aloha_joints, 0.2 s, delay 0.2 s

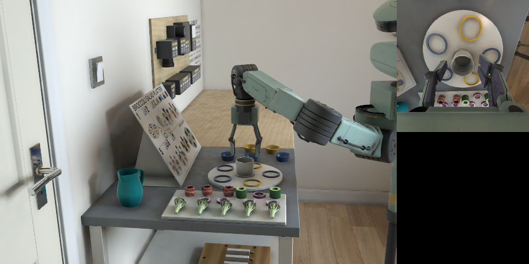R joints -54 110 69 114 64 99 32, 623 -58 92, 0 0 -100, -99 14 0, 67. Torso joints 533. Base. Camera 647 1368 545, 9 -96 -26, -100 -8 -3
[-0.942, 1.911, 1.213, 1.992, 1.108, 1.733, 0.562, 0.56, 0.533, 0.000, 0.000, 0.000]

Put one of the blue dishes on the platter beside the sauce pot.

[-0.671, 1.974, 1.240, 1.932, 1.073, 1.709, 0.348, 0.56, 0.533, 0.000, 0.000, 0.000]
